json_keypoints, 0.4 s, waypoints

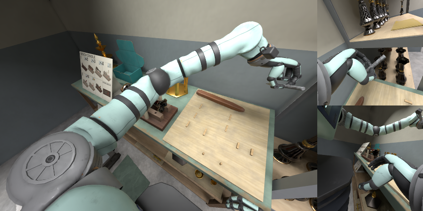R 232 -102 857, -32 72 -62, 57 67 48, 54, tips 13 6 105, 18 72 106, 3 73 106. L 594 -96 1061, -30 -45 -84, -68 72 -15, 0, tips 15 -30 90, 16 -46 92, 5 -38 53. Base. Head 36 38. Camera 161 50 1311, 51 46 -73, 58 -81 -11
{"right": {"points": [270.8, -187.4, 931.8, 211.1, -126.4, 839.7, 253.1, -76.7, 875.3], "thumb": [12.6, 5.7, 104.8], "index": [17.9, 72.3, 105.8], "middle": [3.3, 72.6, 105.6]}, "left": {"points": [629.6, -41.8, 1161.5, 587.2, -89.1, 1059.2, 600.7, -103.5, 1062.2], "thumb": [14.5, -30.1, 90.3], "index": [15.8, -45.8, 91.5], "middle": [5.4, -37.8, 52.5]}, "base": [0.0, 0.0, 0.000], "head": [0.629, 0.663]}

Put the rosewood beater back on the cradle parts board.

{"right": {"points": [270.7, -187.5, 931.9, 211.1, -126.5, 839.7, 253.0, -76.8, 875.3], "index": [17.9, 72.1, 105.9], "middle": [3.3, 73.0, 105.5]}, "left": {"points": [628.6, -79.2, 1077.5, 595.8, -94.7, 962.7, 602.5, -113.4, 965.0], "thumb": [16.5, -45.2, 83.0], "index": [18.7, -30.7, 80.2], "middle": [5.4, -37.8, 53.1]}, "base": [0.0, -0.1, 0.000], "head": [0.626, 0.663]}
